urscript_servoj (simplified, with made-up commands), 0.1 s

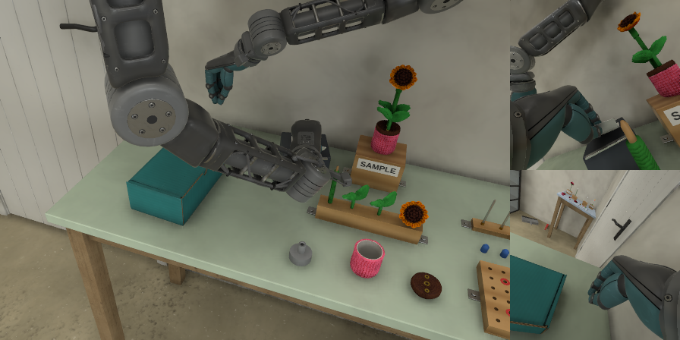R joints 36 30 -86 97 4 -48 61, 429 -2 959, 5 4 -100, 87 49 6, 0, tips 15 43 124, 21 53 125, 4 50 125, -13 51 122. L joints 6 2 -93 60 -93 -61 129, 254 -168 901, 59 -40 -70, -65 29 -71, 0, tips 15 -38 123, 21 -49 125, 4 -52 124, -12 -49 121. Torso joints 629. Base. Camera -440 314 1452, 71 -35 -61, -40 -91 5
right: servoj([0.6350, 0.5260, -1.4967, 1.6926, 0.0772, -0.8319, 1.0705])
right: rq_move(255)
right: set_thumb([0.015, 0.043, 0.124])
right: set_index([0.021, 0.053, 0.125])
right: set_middle([0.004, 0.050, 0.125])
right: set_ring([-0.013, 0.051, 0.122])
left: servoj([0.1075, 0.0427, -1.6309, 1.0445, -1.6235, -1.0563, 2.2443])
left: rq_move(255)
left: set_thumb([0.015, -0.038, 0.123])
left: set_index([0.021, -0.049, 0.125])
left: set_middle([0.004, -0.052, 0.124])
left: set_ring([-0.012, -0.049, 0.121])
set_torso([0.629])
set_base([0.000, 0.000, 0.0000])

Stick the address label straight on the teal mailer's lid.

right: set_thumb([0.016, 0.047, 0.123])
right: set_index([0.021, 0.050, 0.124])
right: set_middle([0.004, 0.049, 0.124])
left: servoj([0.1031, 0.1140, -1.5991, 1.2354, -1.5767, -1.0234, 2.1077])
left: set_thumb([0.016, -0.048, 0.120])
left: set_index([0.020, -0.040, 0.121])
left: set_middle([0.004, -0.048, 0.123])
set_base([0.000, 0.000, 0.0001])
